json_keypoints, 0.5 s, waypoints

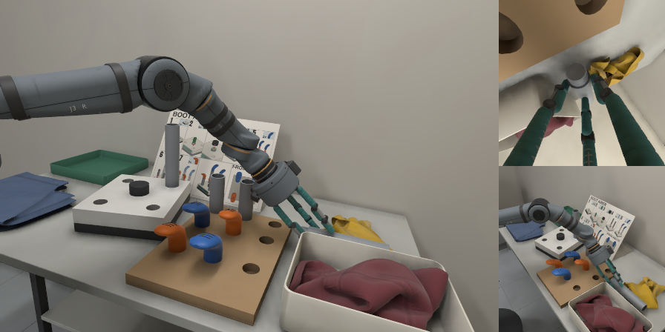R 643 -562 58, 19 -69 -70, 93 35 -10, 48. Base. Camera -56 -584 430, 91 28 -30, 32 -94 8
{"arm": {"points": [620.0, -479.6, 142.5, 610.8, -574.3, 61.8, 674.5, -550.0, 55.1]}, "base": [0.0, 0.0, 0.000]}

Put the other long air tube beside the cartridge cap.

{"arm": {"points": [618.7, -474.7, 179.2, 613.1, -567.9, 98.1, 669.1, -546.7, 92.1]}}
